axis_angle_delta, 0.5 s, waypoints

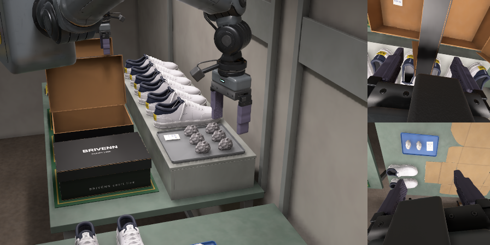R 332 -489 521, 0 0 -100, 0 -100 0, 94. L 492 677 397, 0 0 -100, 27 96 0, 94. Base. Camera -319 -1342 1004, 47 78 -42, 85 -52 0

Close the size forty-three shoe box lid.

right position: 0.0 0.0 -0.1
left position: -1.6 -5.7 -4.7; rotation: -0.33 -0.13 0.94 0.4
base: 0.0 -0.1 0.0
